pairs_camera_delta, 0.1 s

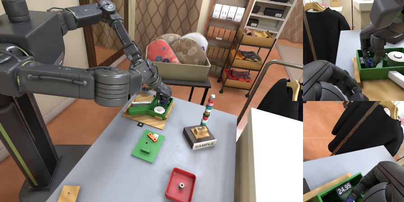R 56 1 898, -8 77 63, 100 3 9, 4, tips 13 27 104, 13 50 105, 6 38 52, -9 35 47, -18 35 43. L -30 -66 951, -14 99 1, -99 -14 4, 18, tips 13 -24 104, 20 -56 105, 6 -54 105, -8 -36 47, -18 -35 43. Base. Camera 585, 8 -78 -63

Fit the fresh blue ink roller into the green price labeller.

R: position x=+0 y=+0 z=+0 grip=+1 thumb thumb_x=+0 thumb_y=-1 thumb_z=+0 index index_x=+0 index_y=+1 index_z=+0 middle middle_x=+0 middle_y=+0 middle_z=+1 ring ring_x=+0 ring_y=-1 ring_z=+1 little little_x=+0 little_y=+0 little_z=+0 | L: position x=+0 y=+0 z=+0 grip=-15 thumb thumb_x=+2 thumb_y=-11 thumb_z=-3 index index_x=-1 index_y=+8 index_z=-2 middle middle_x=+0 middle_y=+4 middle_z=-1 ring ring_x=+0 ring_y=+0 ring_z=+0 little little_x=+1 little_y=+1 little_z=+1
